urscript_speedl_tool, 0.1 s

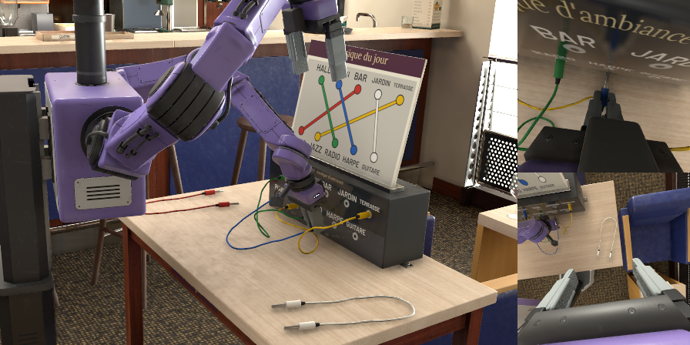R 109 163 1133, 22 97 11, 56 -4 -83, 94. L 157 591 1474, 33 92 21, 53 0 -85, 12. Base. Camera 644, 1 30 95, 100 -3 0

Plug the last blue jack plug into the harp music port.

speedl(in_tool([0.000, 0.000, 0.000, 0.00, 0.00, 0.00]), a=5) # right
rq_move(0) # right
speedl(in_tool([0.019, 0.003, 0.008, 0.00, 0.00, 0.00]), a=5) # left
rq_move(255) # left
set_base([0.000, 0.000, 0.00])
